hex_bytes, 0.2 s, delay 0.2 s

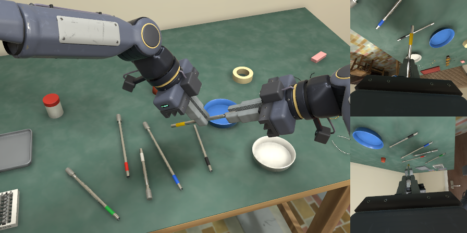R 108 482 494, -78 53 32, -33 9 -94, 11. L 46 516 519, 54 84 -4, 29 -15 95, 7. Camera 655, -1 70 71, 100 2 0

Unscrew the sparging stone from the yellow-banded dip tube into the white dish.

8067FD7F58127FE24AFFF800800800800800800FFF
